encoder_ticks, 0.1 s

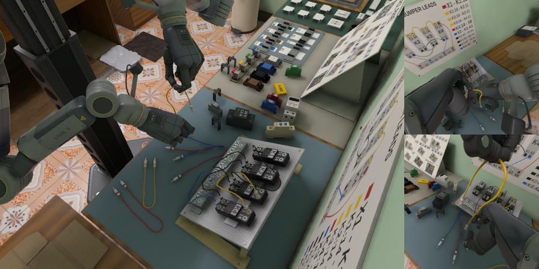R joints 49 36 -93 118 24 -69 53, 403 7 129, -5 36 -93, 97 26 5, 10, tips 17 29 106, 18 65 108, 6 43 74, -10 40 66, -21 39 60. L joints 34 62 -62 124 54 -92 62, 400 21 280, -9 -35 -93, -97 26 0, 0, tips 18 -45 105, 18 -58 107, 6 -45 65, -10 -42 57, -22 -41 52. Torso joints 613. Base. Camera 746 -315 734, -37 46 -80, 82 58 -5
2601,2463,995,3392,2316,1261,2647,10,17,29,106,18,65,108,6,43,74,-10,40,66,-21,39,60,2435,2754,1345,3463,2662,997,2757,0,18,-45,105,18,-58,107,6,-45,65,-10,-42,57,-22,-41,52,613,0,0,2048

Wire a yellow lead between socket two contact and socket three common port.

2567,2454,1007,3387,2296,1252,2664,10,17,29,106,18,65,108,6,43,74,-10,40,66,-21,39,60,2435,2754,1345,3463,2662,997,2756,0,18,-47,104,18,-57,106,6,-44,65,-10,-42,58,-21,-41,53,613,0,0,2048
